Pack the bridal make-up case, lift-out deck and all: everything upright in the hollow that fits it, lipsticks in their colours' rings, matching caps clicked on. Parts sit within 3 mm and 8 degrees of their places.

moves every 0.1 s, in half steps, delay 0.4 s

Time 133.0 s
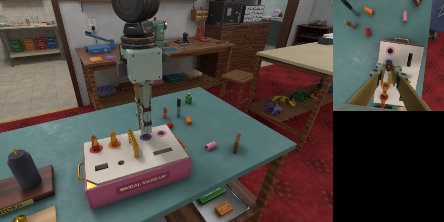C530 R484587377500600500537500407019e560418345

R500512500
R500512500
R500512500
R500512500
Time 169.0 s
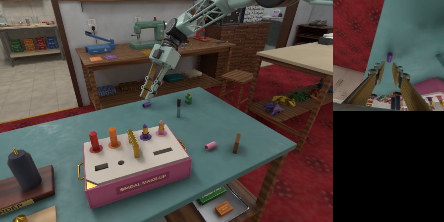C530 R477603466457580458570500429029e583492416

R500528500
R500522500
hold
hold
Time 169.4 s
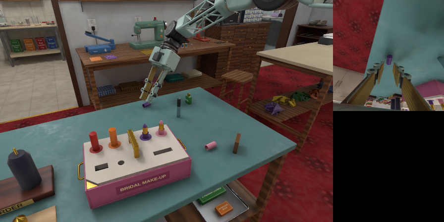C530 R477609466458580458570500429034e583497417

hold
hold
R500500500500500500479
R500500500
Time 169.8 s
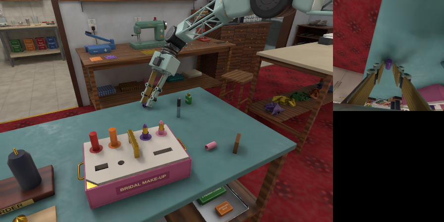C530 R477612465458580458570500429034e583499417

hold
hold
hold
hold
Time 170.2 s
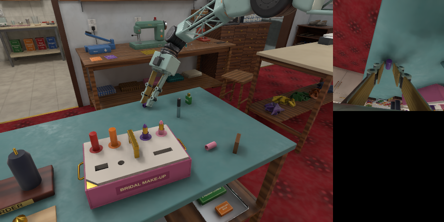C530 R477612465457580458570500428032e583499417

R500498500500500500491
R500484500
R500468496499502498500
R501456484494508492500
R503454470486514485500
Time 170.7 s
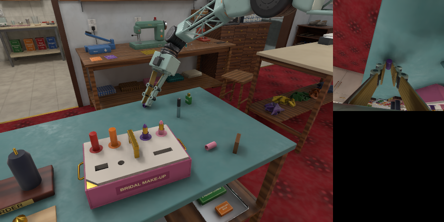C530 R477612465457580458570500428020e583499417

R503458461481518480500
R503466456478520477500
R502476454477522476500
R504482454477520476500
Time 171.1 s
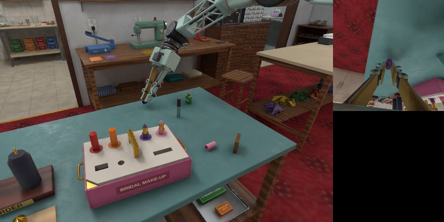C530 R478602461459580457563491423020e583489416

R504482454477520476500
R504484454477522476500
R504486454479522475500
R504486454479520475500
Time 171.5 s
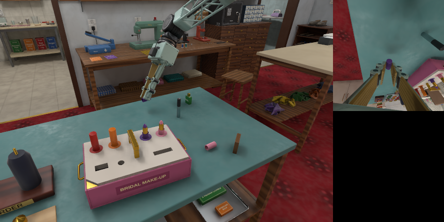C530 R478597452464580451546469417020e580483413

R503486456480520472500
R503484456480520472500
R502484454481520474500
R503484456482520473500
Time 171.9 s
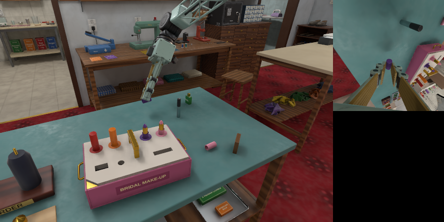C530 R479594442470578445523450417020e578479410

R503484456481520471500
R504486454483520470500
R504486454483520470500
R505486455483520470500
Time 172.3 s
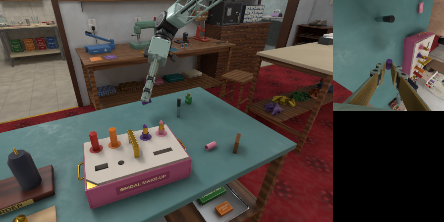C530 R480590433475576440498437422020e576477407

R504486458485520469500
R503484456485518469500
R502484454487518469500
R503484456487518469500
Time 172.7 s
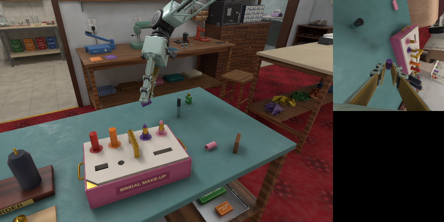C530 R480587423481573434471432432020e573475404

R503484456487518469500
R503484456489518468500
R503486456489518468500
R503486456489518468500
